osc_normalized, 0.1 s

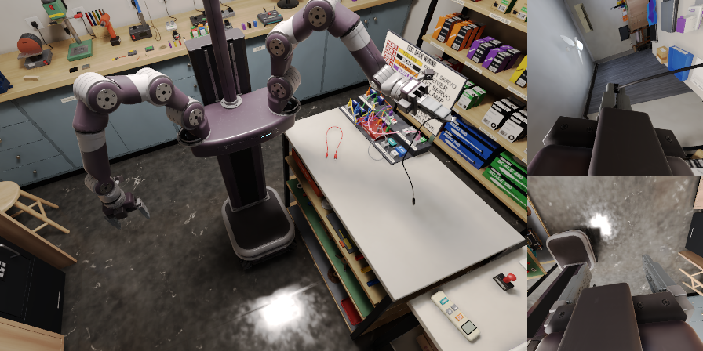R 238 -500 120, 0 0 -100, 0 -100 0, 94. L 522 450 460, 99 15 0, -6 46 -88, 8. Base. Camera 917 -177 978, -61 17 -78, 36 93 -8

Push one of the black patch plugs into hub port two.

[0.000, 0.000, 0.000, 0.000, 0.000, 0.000, -1.00, 0.002, 0.002, -0.002, 0.000, 0.000, 0.000, 1.00, 0.000, 0.000, 0.000]
